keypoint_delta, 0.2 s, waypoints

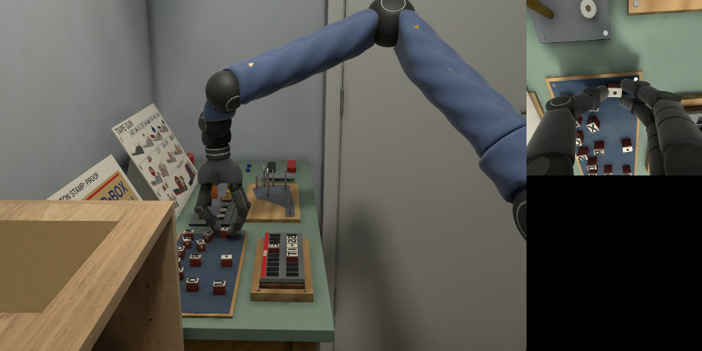R -103 486 1162, 5 100 -1, 98 -5 -17, 17, tips 0 -21 176, 15 20 178, -15 19 178. Base. Camera 523, 0 29 96, 100 1 0

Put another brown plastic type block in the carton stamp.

R498497500518498497489499503t500506498i500494498m500494498 B500501500
